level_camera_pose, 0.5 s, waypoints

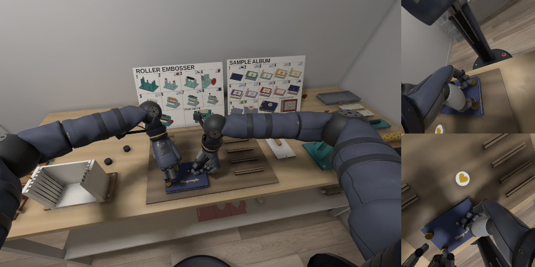R -22 527 317, -63 70 -35, 61 72 34, 0, tips 16 43 124, 24 52 125, 5 46 122, -10 41 60, -21 40 55. L -120 506 296, -1 100 1, -50 -1 87, 33, tips 15 -22 124, 23 -71 126, 6 -70 125, -10 -41 66, -21 -39 59. Base. Head -10 46. Camera 575, 0 72 70, 100 0 0
R495632329437570465561572534000t500500500i500500500m500500500r500500500l500500500 L470627324499600501450499587033t500500500i500500500m500500500r500500500l500500500 B500500500 E500500

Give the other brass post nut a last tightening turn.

R495632329437570465561572533000t500503498i499498499m501505503 L471629316500600500408500539030t500495499i500503500m500502500r500500499
